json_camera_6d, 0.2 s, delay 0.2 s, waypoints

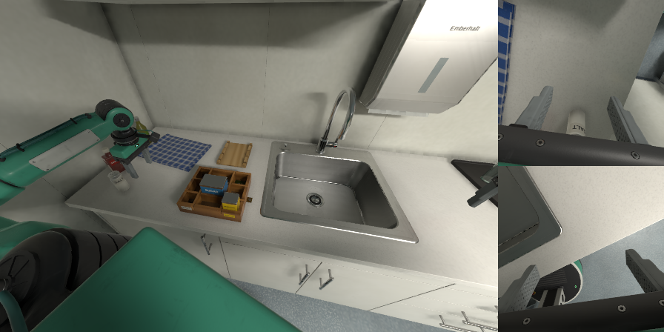R 611 108 389, 0 74 67, 87 33 -36, 110. L -397 5 615, -9 72 69, -20 67 -72, 70. Base. Camera 559, 0 -74 -68
{"right": {"position": [0.611, 0.108, 0.389], "rotation": [0.488, -0.588, 0.645, 0.873, 0.330, -0.360], "gripper": 0.110}, "left": {"position": [-0.397, 0.005, 0.615], "rotation": [0.977, 0.198, -0.081, -0.196, 0.669, -0.717], "gripper": 0.070}, "base": [0.000, 0.000, 0.000]}

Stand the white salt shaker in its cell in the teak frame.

{"right": {"position": [0.611, 0.107, 0.389], "rotation": [0.488, -0.589, 0.644, 0.873, 0.330, -0.360], "gripper": 0.110}, "left": {"position": [-0.496, 0.000, 0.623], "rotation": [0.978, 0.193, -0.085, -0.194, 0.670, -0.716], "gripper": 0.070}, "base": [0.000, 0.000, 0.000]}
